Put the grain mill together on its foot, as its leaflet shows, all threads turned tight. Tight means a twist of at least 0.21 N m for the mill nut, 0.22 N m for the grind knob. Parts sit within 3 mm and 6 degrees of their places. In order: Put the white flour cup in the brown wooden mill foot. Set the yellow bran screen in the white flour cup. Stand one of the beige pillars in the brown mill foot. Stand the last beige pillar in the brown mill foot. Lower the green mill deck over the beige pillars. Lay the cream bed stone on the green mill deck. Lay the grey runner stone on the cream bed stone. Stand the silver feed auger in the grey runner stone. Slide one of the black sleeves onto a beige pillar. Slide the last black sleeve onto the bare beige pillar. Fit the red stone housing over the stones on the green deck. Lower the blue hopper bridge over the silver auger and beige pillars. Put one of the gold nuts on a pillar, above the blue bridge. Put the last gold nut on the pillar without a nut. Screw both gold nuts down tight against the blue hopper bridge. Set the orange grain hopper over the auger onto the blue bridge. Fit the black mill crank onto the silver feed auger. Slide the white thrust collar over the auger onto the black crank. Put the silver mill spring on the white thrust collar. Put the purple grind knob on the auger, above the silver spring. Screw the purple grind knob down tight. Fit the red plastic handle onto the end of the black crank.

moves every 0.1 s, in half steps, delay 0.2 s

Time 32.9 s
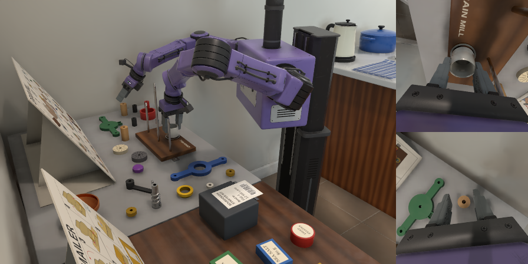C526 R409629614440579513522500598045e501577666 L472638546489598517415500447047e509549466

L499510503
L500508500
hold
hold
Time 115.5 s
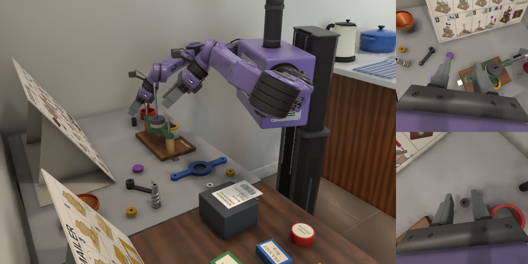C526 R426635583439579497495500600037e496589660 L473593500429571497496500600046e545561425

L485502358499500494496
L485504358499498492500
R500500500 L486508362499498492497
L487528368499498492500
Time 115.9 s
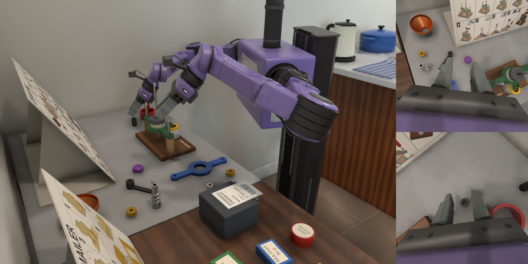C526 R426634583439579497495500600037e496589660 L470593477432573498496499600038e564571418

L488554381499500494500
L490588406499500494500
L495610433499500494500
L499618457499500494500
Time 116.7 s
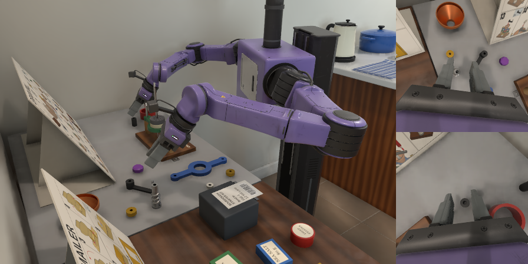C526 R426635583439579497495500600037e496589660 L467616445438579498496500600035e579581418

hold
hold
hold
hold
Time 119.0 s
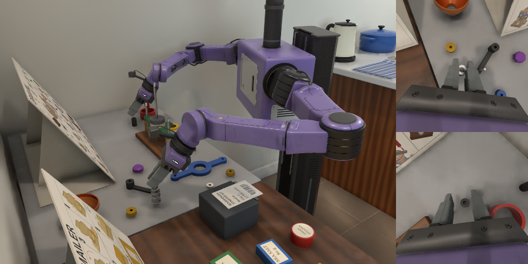C526 R426635583439579497495500600037e496589660 L466628445439579498496500600017e579582418

L499416598500508500500
L499426614500510500500
L498434621500510500500
L498436623501510502500e420462506
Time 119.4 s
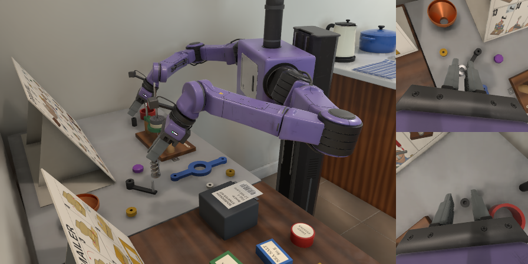C526 R426634583438579498495500600037e496589660 L467612454439579499498500600017e575579418

L500438622501510502500
L501438624501510502500
L500438622500512500500
L500438622500510500500
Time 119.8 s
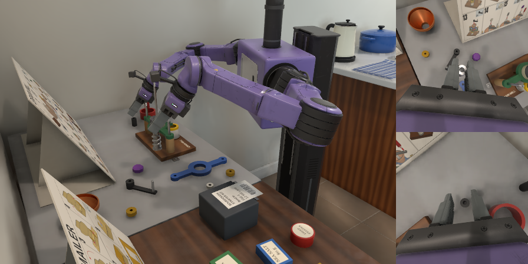C526 R426635583439579498495500600037e496589660 L466601474439579502504500600017e563572418

L498438623500510500500
L500438622501510502500e415434550
L500438622503512501500e418438557
L500438622503512501500
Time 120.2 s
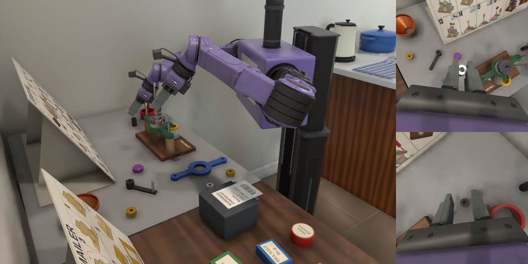C526 R426635583439579498495500600037e496589660 L466591494439579505509501600017e548562423

L500438622502512499500
L501438619500510500500
L502444610500508500500
L501450598501508502500e457452571
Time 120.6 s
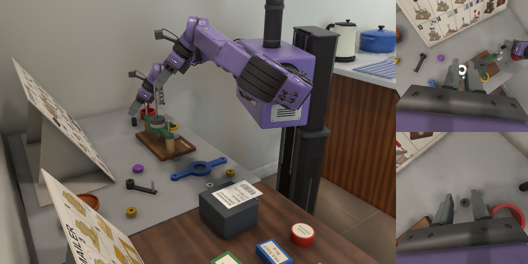C526 R426635583438579498495500600037e496589660 L466581514439579510516500599017e535551434

L500460576e467468555
L500470556501506502500
L499480533
L500490515
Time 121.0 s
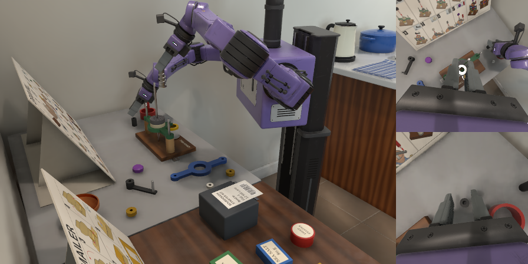C526 R426635583439579497495500600037e496589660 L467572531440579512520500598017e527542446

hold
hold
hold
hold
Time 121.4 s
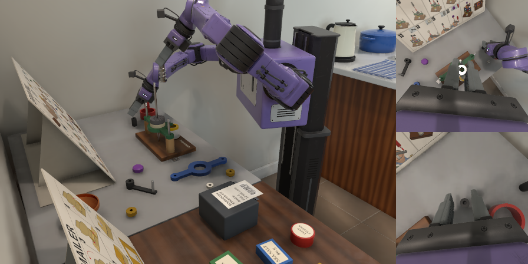C526 R426635583439579497495500600037e496589660 L466570536440579513521500598017e525540449

L480502504
L463506510
L453508512
L456506510
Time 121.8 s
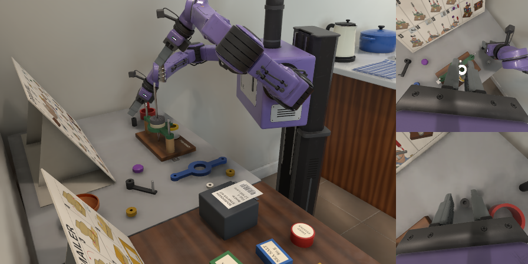C526 R426634583438579497495500600037e496589660 L465570536440579513521500598017e525540449

L472504506
hold
hold
hold
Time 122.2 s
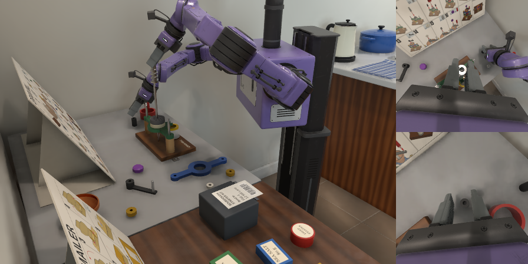C526 R426635583439579497495500600037e496589660 L458571537440579513521500598017e522541452

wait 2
L500502500502500499500
L500508500
L500512500
L500514500
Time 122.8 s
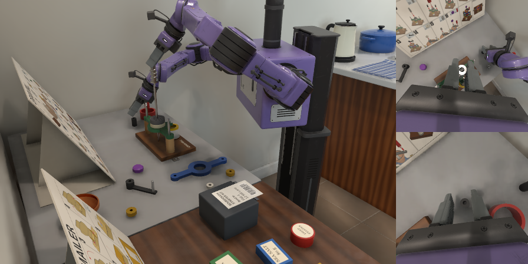C526 R426635583439579497495500600037e496589660 L458571537440579513521500598017e521541452

L503514501
L503514501
L500514500
L500514500e493510499
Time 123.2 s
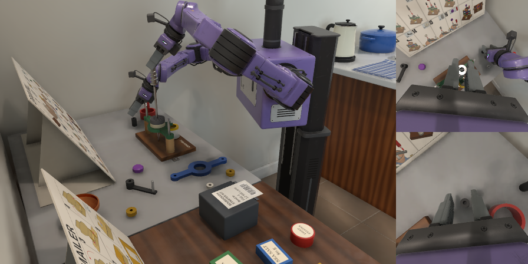C526 R426635583439579497495500600037e496589660 L458573537440579514521499598017e521542452

L500510500
L500506500499500498500
L500500500499500498500
hold
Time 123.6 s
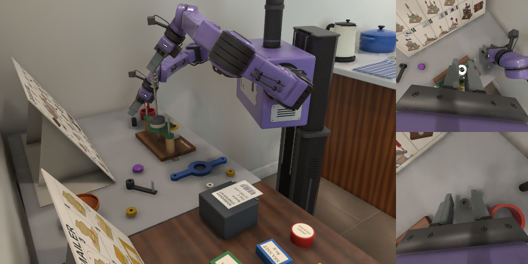C526 R426634583438579497495500600037e496589660 L458575537440578514521500598017e521543452

hold
hold
hold
hold
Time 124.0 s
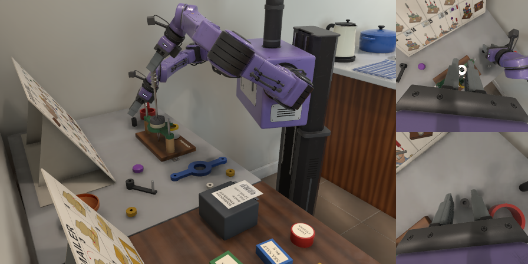C526 R426635583439579497495500600037e496589660 L458575537440579513521500598017e520543452

L499502498
L499504498
L501504497
hold
L503504497
L504504498
L503502501
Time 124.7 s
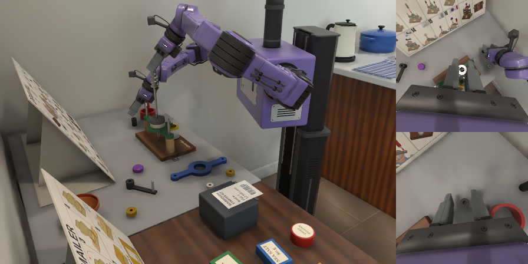C526 R426634583438579497495500600037e496589660 L458575537440579514521499598017e521543451

L502498504
L500498504
hold
L497500499
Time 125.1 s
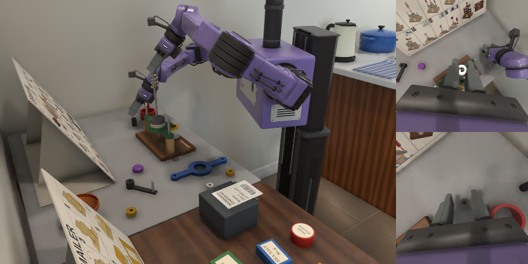C526 R426635583439579497495500600037e496589660 L459576537440579513521500598017e521543452

hold
L499500498
L502498499
hold
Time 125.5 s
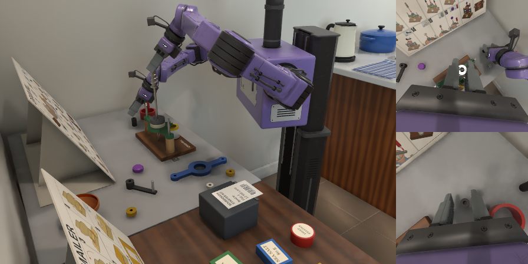C526 R426635583439579497495500600037e496589660 L458576537440579513521500598017e520543452

hold
hold
R499522503 L502520499
R500544504 L502544499
R500558504 L502572499498500501500
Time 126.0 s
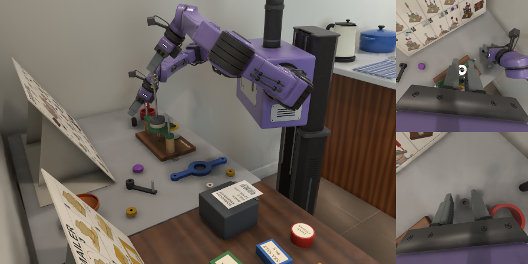C526 R426635583439579497495500600037e496589660 L458576537440579513521500598017e520543452

R499552503 L500586500
R500532500 L500594500
L500594500e482540493
L502588499
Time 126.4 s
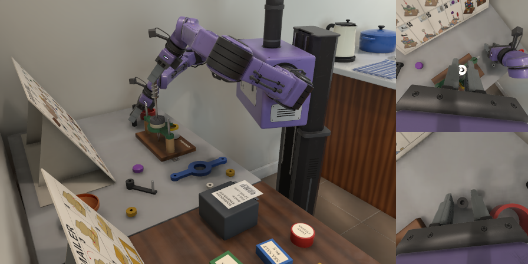C526 R425643583439579498495500600037e496591660 L458587537440579513521501598017e519546451

L502576499
L502560499
L502544499
L503526501
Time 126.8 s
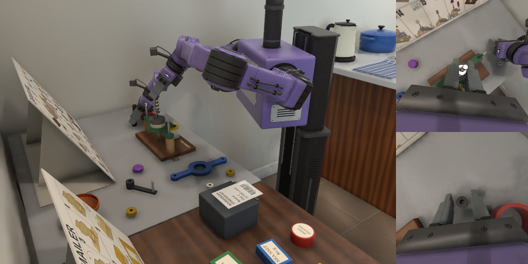C526 R425644583439579497495500600037e496591660 L458601537440579513521500598017e517552450

hold
hold
R500500500500500500463 L502500499
hold
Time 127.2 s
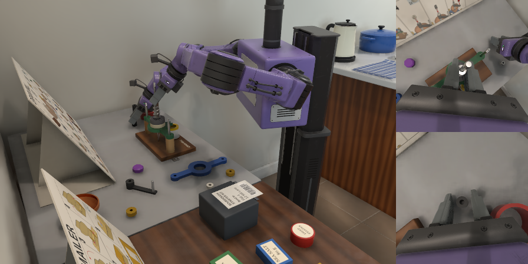C526 R425644583439579497495500600037e496591660 L458606537440579513521500598017e515554450

hold
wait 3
R502476499 L502500499500500500511
R507452497498500501500e502488506 L504498498502500499500
R526426484498498501500e503482507 L515484495
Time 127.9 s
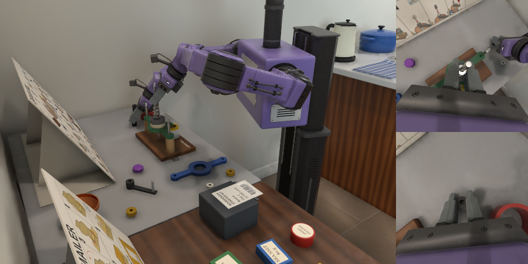C526 R425644583439579497495500600021e496591660 L458606537440579513521500598017e515554450

R549416472500494500500 L533470490e519488483
R569412459500492500500 L555460472498494496500e535476474
R584412453502492499500 L571464448497486488503e548474464
R591414448500490500500 L568488416497474477500e557478456
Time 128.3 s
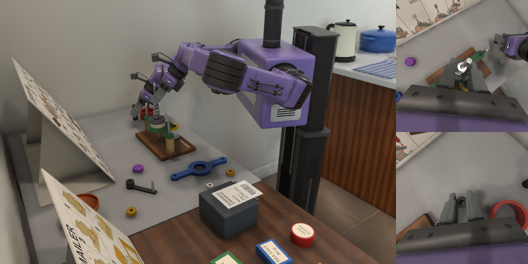C526 R429635581438579496494501600021e497589660 L460604537440579513521500598028e517552449

R592414445502490499500 L557516390497464468500e558492449
R591418443499490498500 L546540375499456461500e557506445
R591422439501490497500 L544548370500454459504e559516444
R593434432502490499500 L544550370501454458500e561524445
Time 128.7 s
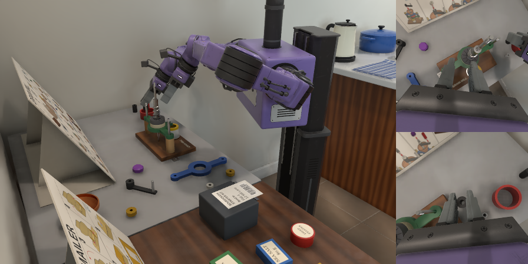C526 R443620573438578492489501599021e495584659 L471601525446584506510499599031e525549442

R595444422502490499500 L547550371504454459500e566530445
R595462411500490500500 L545548372507452460500e568538447
R593474403500490500500 L546548374509452459504
R588488397500490500500 L543546377510454463500
